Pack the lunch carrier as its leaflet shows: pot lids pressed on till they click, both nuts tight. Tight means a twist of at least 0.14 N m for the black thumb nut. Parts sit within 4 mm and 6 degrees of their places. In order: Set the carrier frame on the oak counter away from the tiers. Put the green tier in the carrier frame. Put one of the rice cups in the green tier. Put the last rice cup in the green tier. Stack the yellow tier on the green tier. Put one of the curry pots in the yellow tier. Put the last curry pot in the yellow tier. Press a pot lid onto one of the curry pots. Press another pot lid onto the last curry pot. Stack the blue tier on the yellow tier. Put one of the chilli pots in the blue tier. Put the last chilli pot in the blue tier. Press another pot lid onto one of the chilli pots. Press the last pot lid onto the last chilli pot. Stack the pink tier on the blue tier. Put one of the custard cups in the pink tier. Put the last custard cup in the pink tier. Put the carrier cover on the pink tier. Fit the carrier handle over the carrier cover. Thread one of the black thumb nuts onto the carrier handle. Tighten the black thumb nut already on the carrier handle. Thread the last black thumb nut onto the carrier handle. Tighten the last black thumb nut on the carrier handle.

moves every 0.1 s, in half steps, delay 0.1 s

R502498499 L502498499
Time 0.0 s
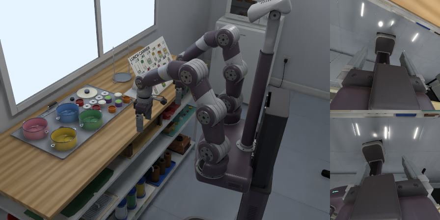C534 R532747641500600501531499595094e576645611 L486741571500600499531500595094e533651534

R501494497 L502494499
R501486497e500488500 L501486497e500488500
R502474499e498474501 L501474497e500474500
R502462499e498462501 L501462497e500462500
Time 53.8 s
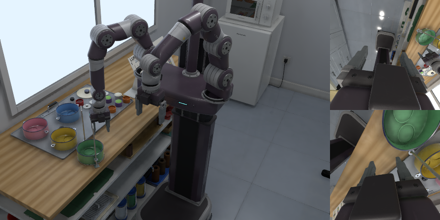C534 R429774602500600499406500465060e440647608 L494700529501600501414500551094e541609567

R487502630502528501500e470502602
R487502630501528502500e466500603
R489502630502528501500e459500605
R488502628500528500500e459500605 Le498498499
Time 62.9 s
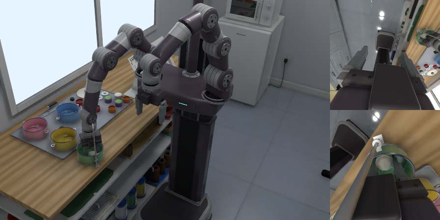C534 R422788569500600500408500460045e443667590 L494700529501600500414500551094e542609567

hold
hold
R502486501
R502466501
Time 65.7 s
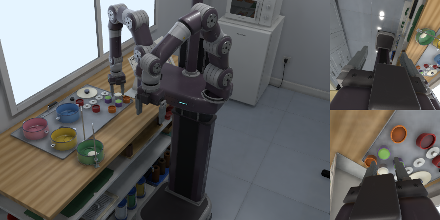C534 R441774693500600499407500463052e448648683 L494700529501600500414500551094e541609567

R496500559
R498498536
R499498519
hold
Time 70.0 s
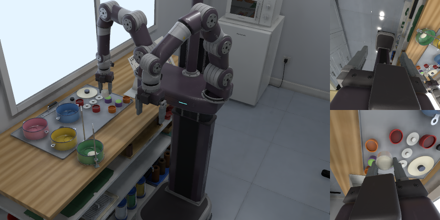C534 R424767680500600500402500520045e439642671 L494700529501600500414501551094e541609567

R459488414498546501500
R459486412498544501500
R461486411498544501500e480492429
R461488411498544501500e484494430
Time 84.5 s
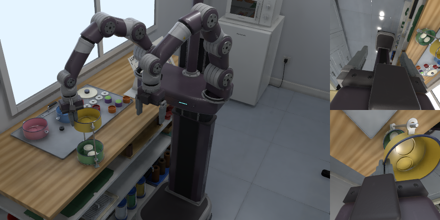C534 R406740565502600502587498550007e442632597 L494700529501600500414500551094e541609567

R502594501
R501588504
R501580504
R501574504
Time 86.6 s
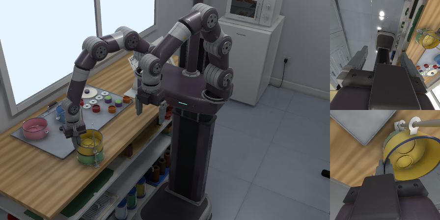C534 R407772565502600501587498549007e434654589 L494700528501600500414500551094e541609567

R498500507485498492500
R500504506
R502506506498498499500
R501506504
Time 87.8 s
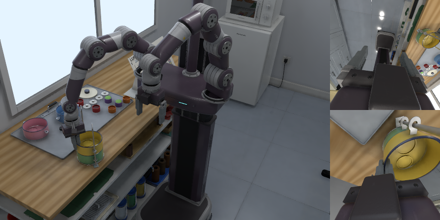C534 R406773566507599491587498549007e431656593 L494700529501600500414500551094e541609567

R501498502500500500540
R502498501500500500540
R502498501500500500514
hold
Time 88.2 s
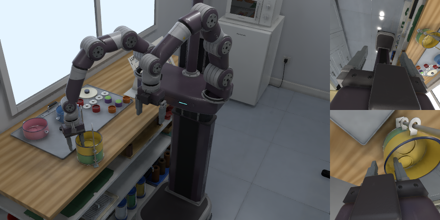C534 R406774566507599491587498549055e431656593 L494700529501600500414500551094e541609567

hold
R502490501501498502500
R501472504505498505500
R502452506510498506500
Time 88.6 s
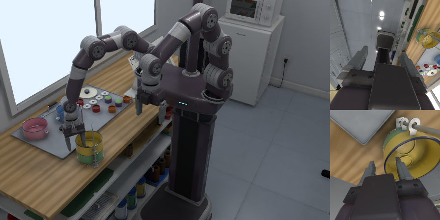C534 R406772566506599492587499550060e431656593 L494700529501600500414500551094e541609567

R507432509513500509500
R519424517511500509500
R545424535508502506500
R569432555
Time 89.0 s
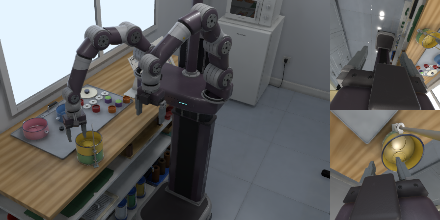C534 R408758569500600499587501550060e436644593 L494700529501600500414500551094e541609567

R581438569502502499500
R582450579502504499500
R577464591
R564482603501504498500
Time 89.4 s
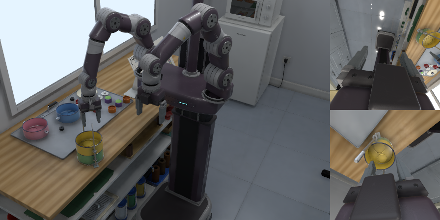C534 R424747583499600500588501548060e448628602 L495700529501600500414500551094e541609567

R544504614
R527522619502504499500
R514536618
R508542618502504499500
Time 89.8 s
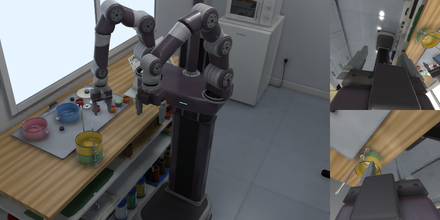C534 R433748606499600499589501545060e450623614 L494700529501600501414500551094e541609566

R506546619e469538575 Le500498500
R506544617502502499500
R503540615502502499500
R504538617502504499500
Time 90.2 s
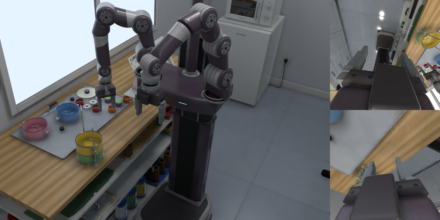C534 R434759631500600499590500544060e441631629 L494700529501600501414500551094e541609566

R504538617
R501538614502504501500
R500536604
R501530591
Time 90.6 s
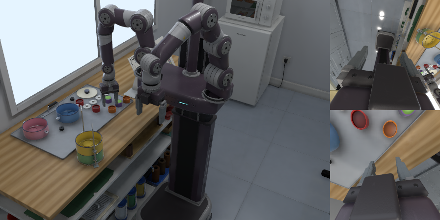C534 R435769655500600498591501541060e441640651 L494700529501600500414500551094e541609566

R502522574
R501516556504502501500
R500510537
R502506520
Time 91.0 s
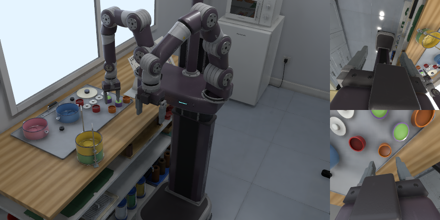C534 R435774669499600499591501540060e442646664 L494700529501600500414500551094e541609566

R501500510502500499500
hold
R500498500
hold
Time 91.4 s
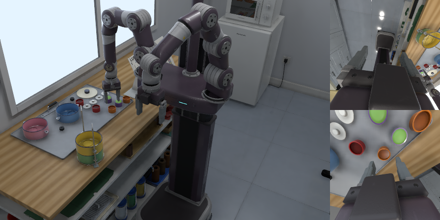C534 R435774671500600500591500540060e443647666 L494700529501600500414500551094e541609566

R502504499
R501518498
R502532493
R502544493
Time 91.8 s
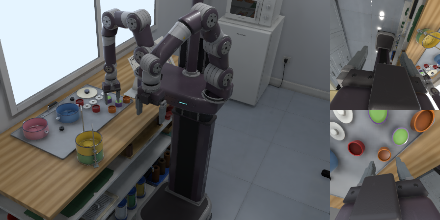C534 R435777671500600500591500540060e443649665 L494700529501600500414500551094e541609566

R501546496
R501542498
R502532499
R502520499
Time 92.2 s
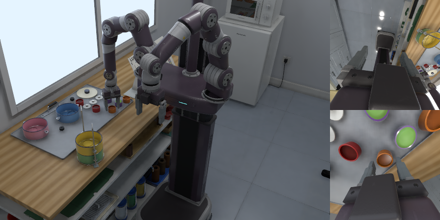C534 R435787670500600500591500540060e443659664 L494700529501600500414500551094e541609566

R502510499
hold
hold
R502498499500500500479
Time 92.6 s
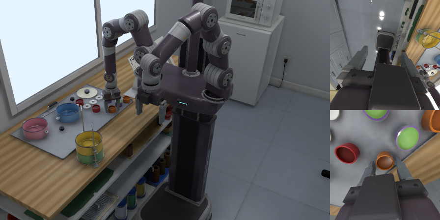C534 R435789670500600500591500540060e443663664 L494700529501600500414500551094e541609566

hold
hold
hold
R502498499
R502482499500500500493
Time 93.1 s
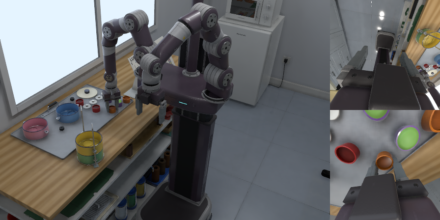C534 R435789670500600500591500540045e443662664 L494700529501600500414500551094e541609566

R502458499
R503432495
R503416489
R500422456
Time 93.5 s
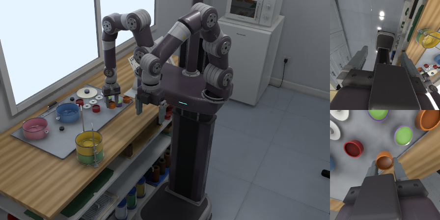C534 R435779669500600501591500541045e443654664 L494700529501600500414501551094e541609566

R499440415
R497456385
R497466372
R498472368
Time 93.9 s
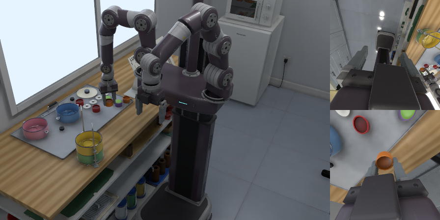C534 R433766651500600502592499540045e445641649 L494700529501600500414501551094e541609566

R501474369e462470403 Le502500499
R499476371e451470399 Le500502500
R499478371e451472391 Le500504500
R501478371e460474387 Le500504500
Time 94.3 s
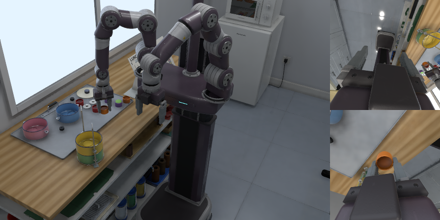C534 R431760623500600501591500540045e445635628 L495700529501600500414500551094e541609566

R499476371e493478394 Le500504500
R497474376
R498472380
R502476402
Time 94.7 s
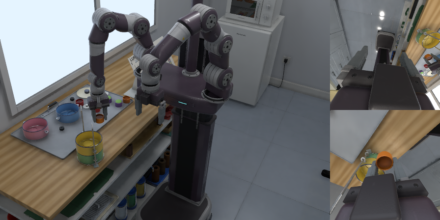C534 R429755596500600501591500541045e443630607 L494700528501600500414501551094e541609567

R499482423
R499488446
R499492465
R500494484
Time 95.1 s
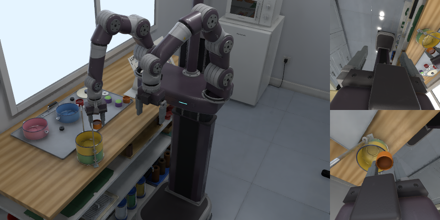C534 R429752581500600501591500540045e448629599 L494700529501600500414500551094e542609567

hold
hold
hold
R485508498
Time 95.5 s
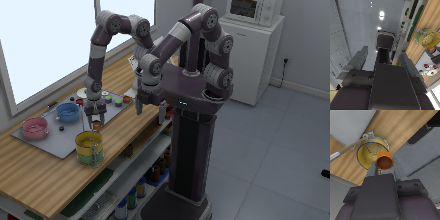C534 R429752580500600500591500540045e448629598 L494700529501600500414500551094e542609567

R467520493
R454526490
R452532491
R463542494
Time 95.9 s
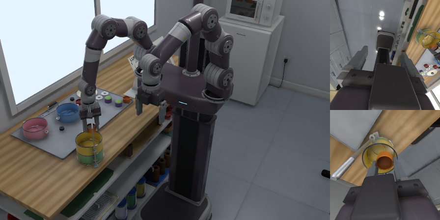C534 R421756578500600501591499540045e443634597 L494700528501600500414500551094e541609567

R479550498
R493554498
R500554500
R502546501
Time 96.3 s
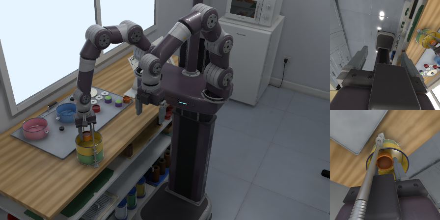C534 R416768578500600501591499540045e437644594 L494700529501600500414500551094e542609567

R502532501
R502520501
R502512501
hold
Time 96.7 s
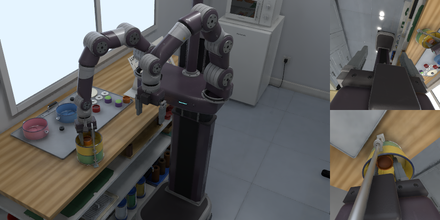C534 R416775578500600500591500540045e435651592 L494700529501600500414500551094e542609567

R502500501
hold
hold
R502500501500500500515
R502500501500500500508
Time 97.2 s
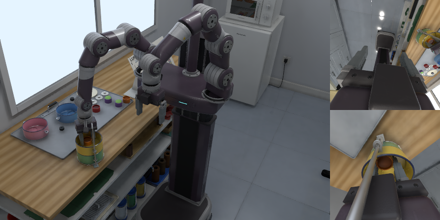C534 R417775578500600500591500540045e434651592 L494700529501600500414500551094e542609567

hold
hold
R502486499
R502466499
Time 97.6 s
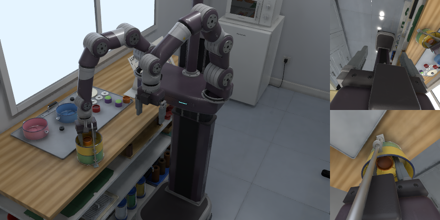C534 R417775578500600500591500540053e434652592 L494700529501600500414500551094e542609567

R502444501
R504430501
R497434490
R489452474499500498500
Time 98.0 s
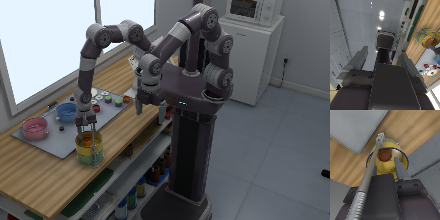C534 R416763577499600500591501540053e438643595 L494700529501600500414500551094e542609567

R486470466499498498500
R495484474500494500500
R517488501500486500500
R545486535500480500500
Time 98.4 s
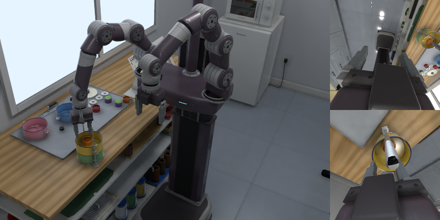C534 R414758572500600500590500543053e440639594 L494700528501600500414500551094e542609567

R568480564500474500500
R583478583500468500500
R584482593500464500500
R576488601502462499500
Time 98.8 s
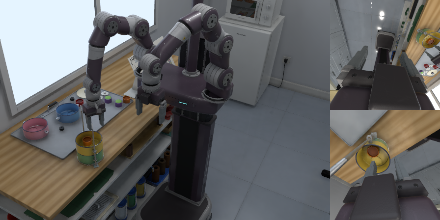C534 R429754586499600499579501561053e445631599 L495700529501600500414500551094e542609567

R562498609502464499500e516484558 Le500500500
R547508616502464499500
R534516623502462499500e476508569
R523522627501462498500e456518581
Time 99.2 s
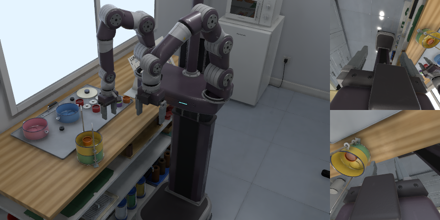C534 R441755609499600499559501581053e449627611 L494700529501600501414500551094e541609567

R512524623502464499500e455524598
R512518586502476501500e469520569
R508506535e491508527
R504500505e498502499
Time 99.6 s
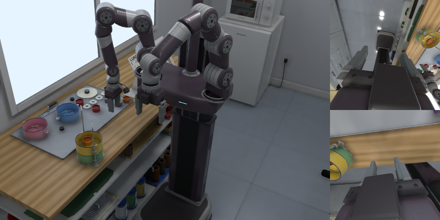C534 R444759630500600498541502591053e441631629 L494700529501600500414500551094e541609567

Re498500494
hold
hold
hold
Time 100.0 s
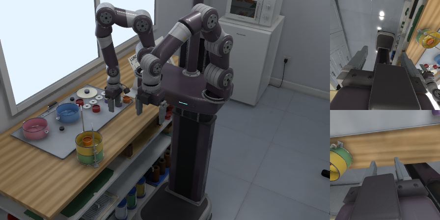C534 R444759630500600500541500591053e440632629 L494700528501600500414500551094e541609567

R483498507
R463498515
R440502529
R429506549500498500500e463508548 Le500502500
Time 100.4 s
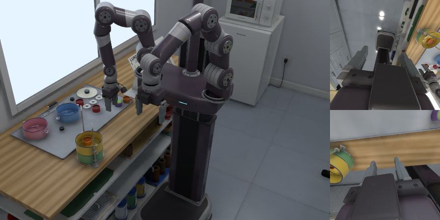C534 R438759632500600500541500591053e439631631 L494700529501600500414500551094e541609567

R442512576500484500500e455514571 Le500504500
R463518600500472500500e469520590
R486522614502466499500e489524601
R504522619502466501500e504526605
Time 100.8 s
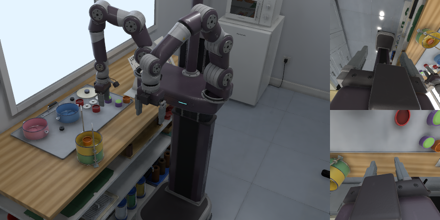C534 R427762650501600499528501596053e432634646 L494700529501600500414500551094e542610567

R521524619502466501500e515526606
R536526615502466501500e522528608 Le500500500
R551528608502464501500
R563526601502466499500
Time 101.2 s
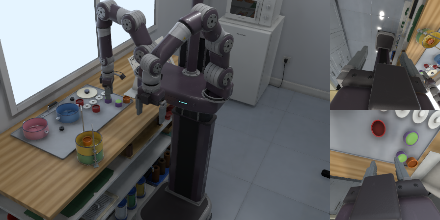C534 R433768675500600500503500600053e436640669 L494700529501600500414500551094e542609567

R567524589502468499500
R565522575502472501500
R555518557502478501500
R543512544502484499500
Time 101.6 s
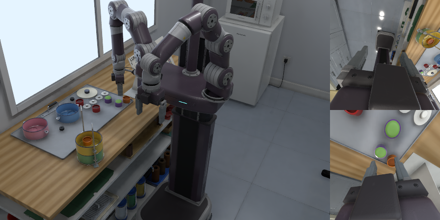C534 R446773694500600499481501598053e447645688 L494700529501600500414500551094e542609567

R527508530502488499500
R515504517
R507502504502498499500
hold
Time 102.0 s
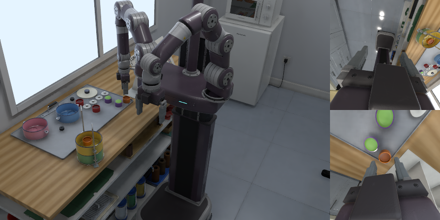C534 R451774700500600500474500596053e453647695 L495700529501600500414500551094e542609567

hold
hold
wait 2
R501498498
hold
